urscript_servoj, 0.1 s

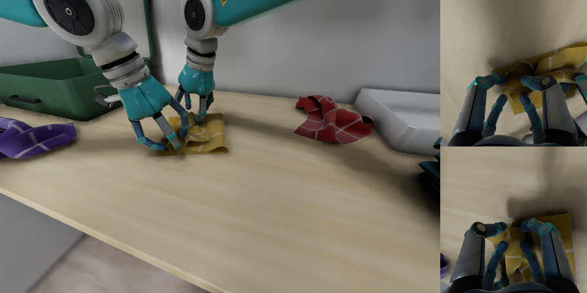R joints 91 5 -89 46 -86 56 25, 566 93 834, 22 26 -94, -78 -53 -33, 37, tips 0 -25 123, 25 0 123, 0 25 123, -25 0 123. L joints 79 51 -87 111 -105 56 116, 441 116 829, 16 -27 -95, 82 57 -2, 37, tips 0 25 123, 25 0 123, 0 -25 123, -25 0 123. Torso joints 403. Base. Head 2 36. Camera 165 3 1011, 81 3 -59, 4 -100 0
servoj([1.5849, 0.0848, -1.5500, 0.8060, -1.5046, 0.9754, 0.4292]) # right
rq_move(181) # right
set_thumb([0.000, -0.025, 0.123]) # right
set_index([0.025, 0.000, 0.123]) # right
set_middle([0.000, 0.025, 0.123]) # right
set_ring([-0.025, 0.000, 0.123]) # right
servoj([1.3823, 0.8845, -1.5227, 1.9421, -1.8296, 0.9777, 2.0226]) # left
rq_move(180) # left
set_thumb([0.000, 0.025, 0.123]) # left
set_index([0.025, 0.000, 0.123]) # left
set_middle([0.000, -0.025, 0.123]) # left
set_ring([-0.025, 0.000, 0.123]) # left
set_torso([0.403])
set_base([0.000, 0.000, 0.0000])
set_head([0.0355, 0.6278])

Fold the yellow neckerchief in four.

set_ring([-0.025, 0.000, 0.122]) # right
set_thumb([0.000, 0.026, 0.124]) # left
